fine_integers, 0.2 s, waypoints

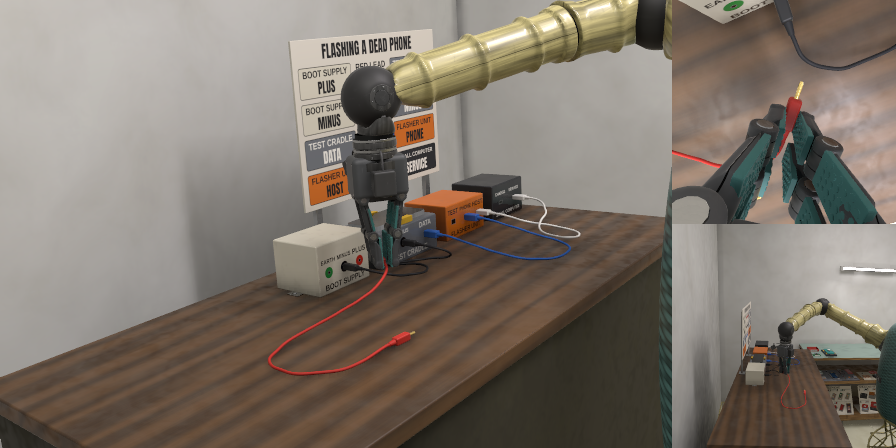R 683 -84 83, -1 0 -100, -52 -86 0, 10. Base. Camera -106 685 400, 74 -63 -24, -67 -74 -8
68340,-8383,8313,30244,-8448,-136,987,0,0,0

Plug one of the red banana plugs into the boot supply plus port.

69459,-10917,7946,30991,-5041,-153,4,12,0,4
